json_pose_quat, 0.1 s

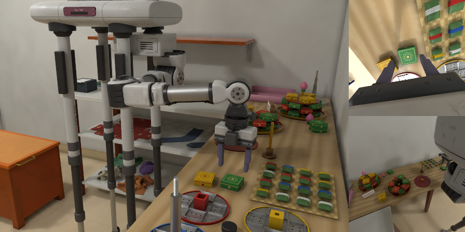R 567 -373 67, 0 1 -100, 98 -19 0, 67. Base. Camera 654 -1218 479, -29 91 -30, 95 31 1
{"arm": {"position": [0.567, -0.373, 0.067], "rotation": [0.002, -0.771, -0.637, -0.002], "gripper": 0.067}, "base": [0.000, 0.000, 0.000]}

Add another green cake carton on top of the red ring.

{"arm": {"position": [0.568, -0.378, 0.052], "rotation": [-0.001, -0.771, -0.637, 0.000]}}
